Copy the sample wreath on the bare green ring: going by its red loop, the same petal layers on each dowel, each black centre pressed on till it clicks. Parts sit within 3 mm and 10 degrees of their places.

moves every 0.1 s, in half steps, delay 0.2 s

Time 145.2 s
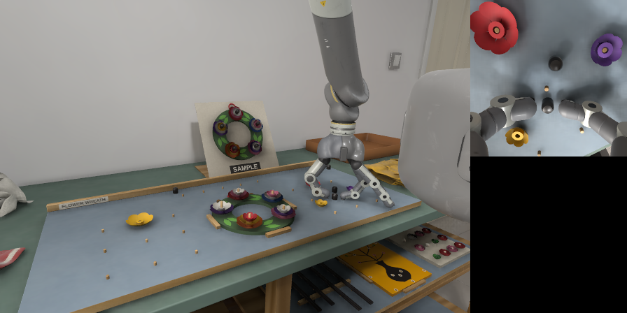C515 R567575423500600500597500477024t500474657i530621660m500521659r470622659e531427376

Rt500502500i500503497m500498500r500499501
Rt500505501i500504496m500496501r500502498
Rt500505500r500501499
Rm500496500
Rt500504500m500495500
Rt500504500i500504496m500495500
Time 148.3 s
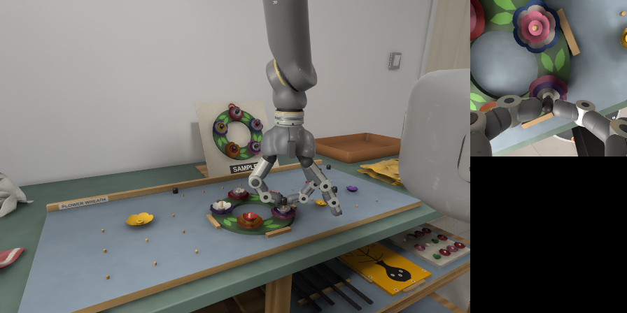C515 R527566394500600500600500494011t500480658i530606671m500515660r470606671e511412347

R500504498
R500506498
R500506500
hold
hold
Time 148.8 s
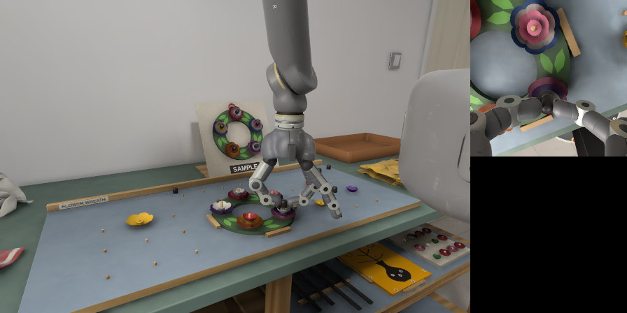C515 R527567394500600500600500494011t500480658i530606671m500515660r470606671e511412348

hold
Rt500501499m500498499
Rt500501500m500499500
Rt500498500m500502500
Rt500497500m500503500
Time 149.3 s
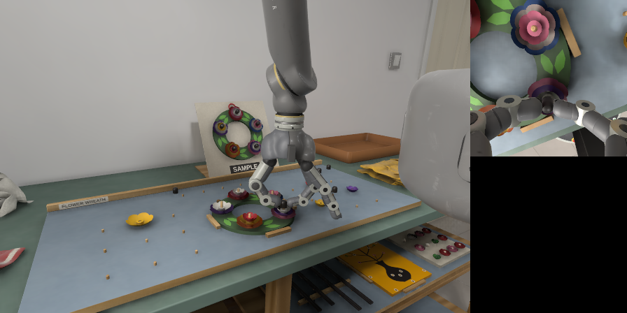C515 R527567394500600500600500494011t500480658i530606671m500515660r470606671e511412348

Rt500495500m500504500
Rm500504500
Rt500498500i500509494m500504500r500509494
Ri500514491r500514490
Ri500514490m500502500r500514490
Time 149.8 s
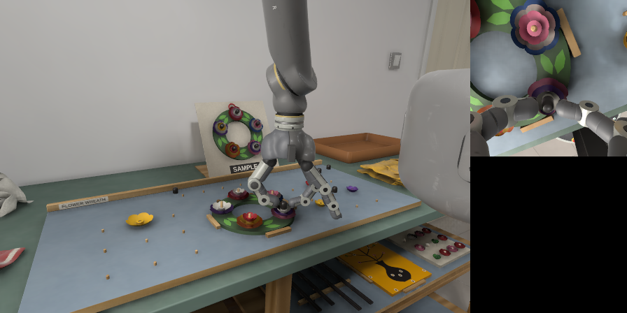C515 R527567394500600500600500494021t500476658i530607670m500520660r470607670e511412348

Ri500510492r500511492
R500496500i500505495r500507495
R500490500i500505496
R504484498i500508493r500501499
R510480499i500505496
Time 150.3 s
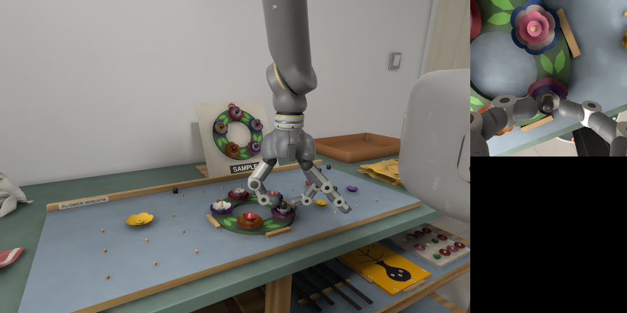C515 R527566394500600500600500494023t500476658i530619662m500522660r470624658e511412347

R516482499i500503497r500502498
R522490498i500501499
R522500498
R514506499r500503497
R506510501
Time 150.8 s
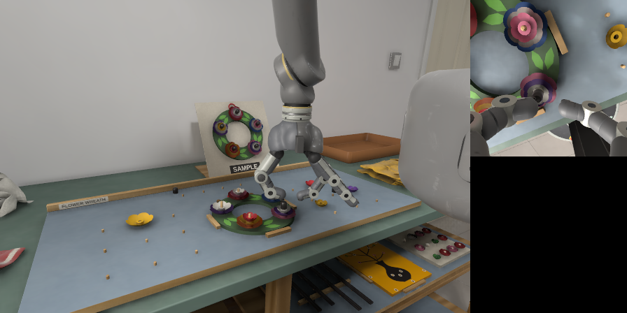C515 R532563394499600500600501494023t500476658i530625657m500522660r470622659e515409347

R502514500
R500514500
R502518500
R502518500
R504516500t500498504
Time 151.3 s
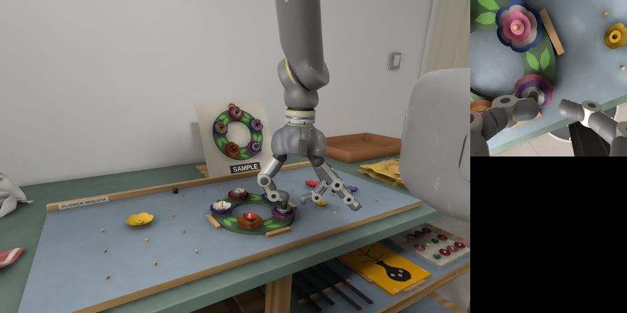C515 R532565394499600500600501494021t500477655i530625657m500522660r470622659e515410349

hold
Rt500497506
Rt500497507
R506506501498500496500t500487507m500508500
R504490500498496496500t500485507
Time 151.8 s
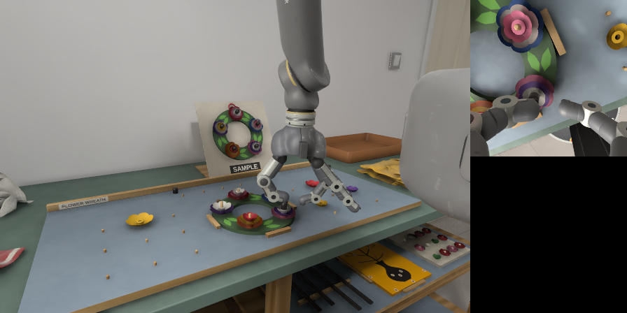C515 R532565394498600501600502494021t500478655i530625657m500522660r470622659e516410350

R509480507500490496500t500485506
R520474520500482498500t500489504
R543476538500476498500t500500498
R569488563498472500500t500504496
R578506571498470500500t500506496
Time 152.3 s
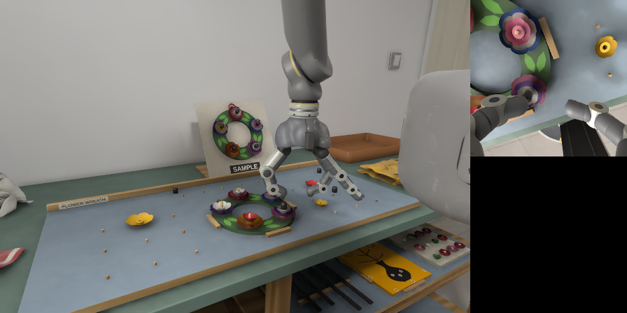C515 R537560399500600501600500508044t500462662i530625657m500530660r470622659e519407350

R576524567500472500500
R556534549502478500500
R526536522502484500500
R507528507500490500500
R502512500
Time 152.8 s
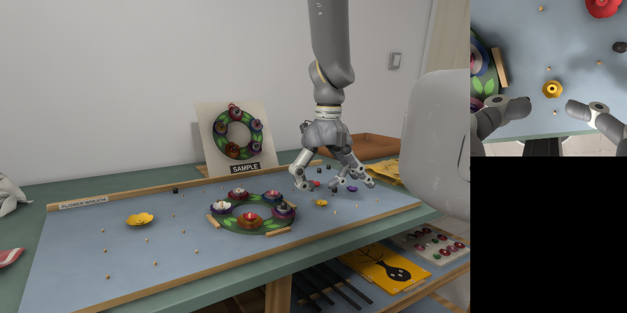C515 R554566413500600500595501531039t500468658i530625657m500530660r470622659e531414366

R500502500
R500500500502500500500
hold
hold
R500508500
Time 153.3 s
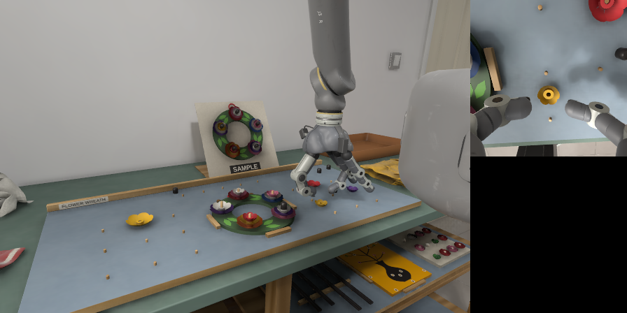C515 R554568414500600500594500533038t500468658i530625657m500530660r470622659e531415367

R502518498500502500500
R502528500
R502530500500502500500
R500524500
R500516500
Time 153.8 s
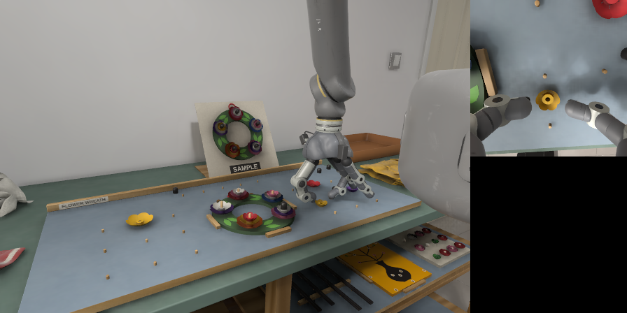C515 R554574414500600500595500532038t500468658i530625657m500530660r470622659e532419370

hold
hold
hold
Rt500505500m500495500r500502498
hold
Rm500495500
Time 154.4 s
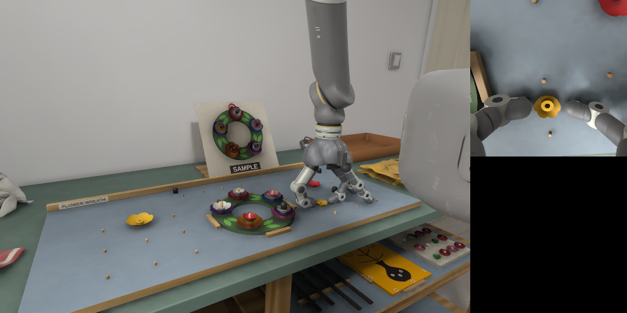C515 R554576414500600500595500532035t500470658i530625657m500528660r470622660e532420372

Rt500503500m500495500r500503497
Rt500498500m500499500
Rt500500499i500498502m500497499r500502498
R500494500i500494505r500499501
R500482500t500503499i500493506m500496499r500497502
R492464497i500494505r500497502
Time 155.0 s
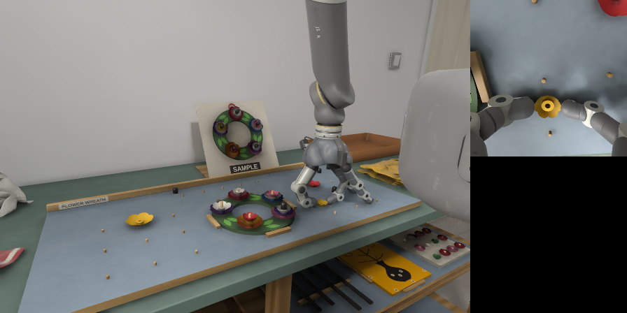C515 R554575414500600500595500532029t500471658i530623659m500524660r470620661e532419371

R480450496500498500500i500493505r500497502
R459448492i500494504r500494504
R431458486500498498500i500495504r500493505
R407472481500496498500i500494504r500493504
R392484478498496500500
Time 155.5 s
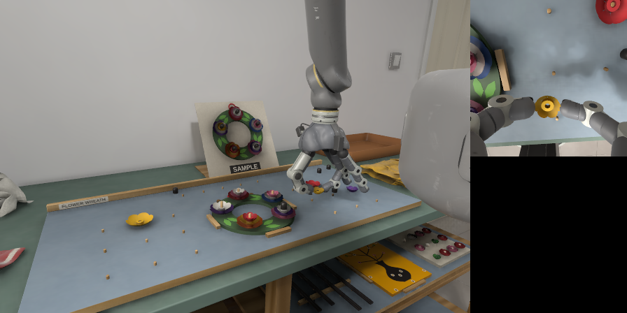C515 R548564412499600500595500532028t500472658i530613666m500523660r470614665e526411361

R386492477498496500500i500499501r500497502
R384498475500496500500i500499500
R384502475500496500500
R386502475500496500500i500500499
R396504478500496500500i500499500
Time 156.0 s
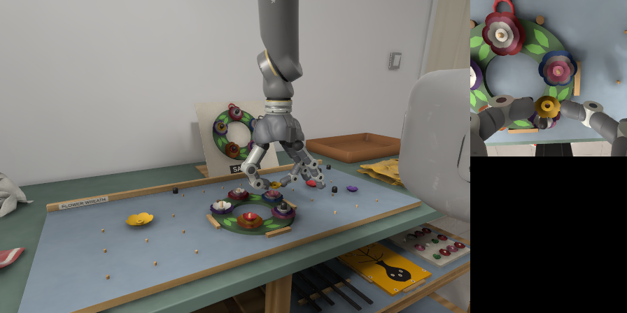C515 R517561406500600500593500536028t500472658i530609669m500523660r470608669e509413346

R411508482500496502500
R437512488
R465516493500498502500
R484514497
hold
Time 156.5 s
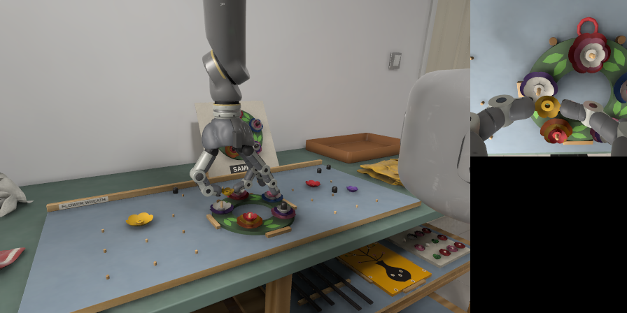C515 R493563401500600500592500539028t500472658i530607669m500523660r470608670e500418338

hold
R500498500
hold
R500502500
R500506498
